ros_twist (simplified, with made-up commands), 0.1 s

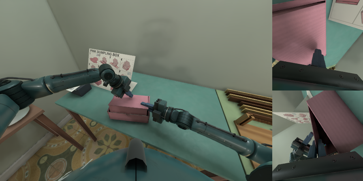R 434 -40 111, 55 81 -18, -33 1 -94, 6. L 498 32 123, 20 -46 -87, 80 -44 41, 0. Base. Head 0 42. Camera 113 0 510, 74 0 -67, 0 -100 0

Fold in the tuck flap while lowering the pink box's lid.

right_twist: {linear: {x: 0.001, y: -0.001, z: 0.020}, angular: {x: 0.00, y: 0.00, z: 0.00}}
right_gripper: {position: 0.025}
left_twist: {linear: {x: -0.001, y: 0.000, z: -0.021}, angular: {x: 0.00, y: 0.00, z: 0.00}}
left_gripper: {position: 0.000}
cmd_vel: {linear: {x: 0.000, y: 0.000}, angular: {z: 0.00}}
head: {pan: 0.00, tilt: 0.00}
